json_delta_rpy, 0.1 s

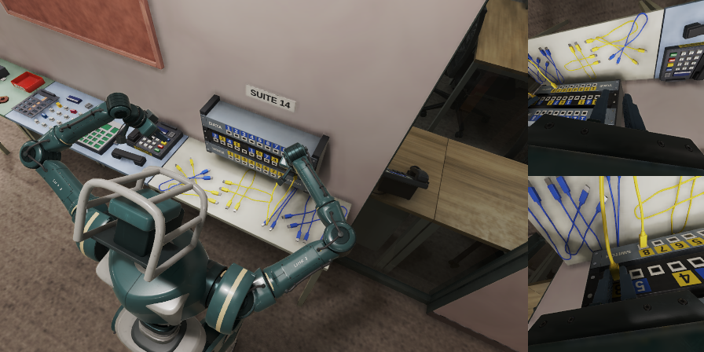R 569 -189 982, 34 -1 -94, 1 100 -1, 14. L 408 289 1112, 40 -18 -90, 40 92 -1, 26. Base. Camera -128 -345 1929, 54 23 -81, 44 -90 4

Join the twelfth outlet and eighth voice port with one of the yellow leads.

{"right": {"position": {"x": -3.2, "y": -0.2, "z": 0.9}, "grip": 0.26}, "base": {"forward": 0.6, "left": 0.0, "turn_left": 0.1}}
